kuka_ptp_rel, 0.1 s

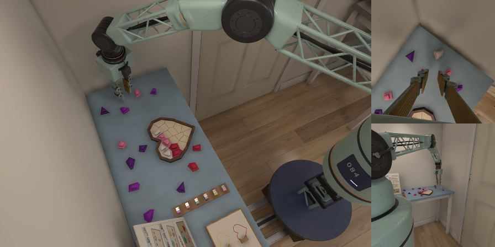R joints 43 70 49 -2 57 20, 818 -745 88, 3 -8 -100, -88 -47 1, 33. Torso joints 202. Base. Camera 860 -7 986, -22 -45 -87, -90 43 1

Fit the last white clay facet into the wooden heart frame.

PTP_REL {A1 0.41, A2 2.03, A3 -4.58, A4 -0.13, A5 2.15, A6 -0.67}
